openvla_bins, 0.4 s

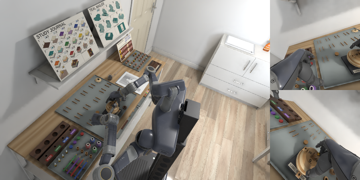R -179 112 1555, -20 73 65, -96 -28 2, 62, tips 15 -5 124, 15 99 125, 6 44 78, -10 40 66, -21 39 59. L -244 213 1333, -3 43 90, 94 33 -12, 59, tips 15 3 124, 15 -97 126, 6 -44 74, -10 -41 66, -21 -40 59. Base. Camera 1321, 15 -69 -70

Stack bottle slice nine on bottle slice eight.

125 106 123 128 128 128 165 128 128 128 128 128 128 128 128 126 128 128 128 128 128 128 128 128 128 128 128 128 157 128 128 128 128 128 128 128 128 128 128 128 128 128 128 128 128 128 128
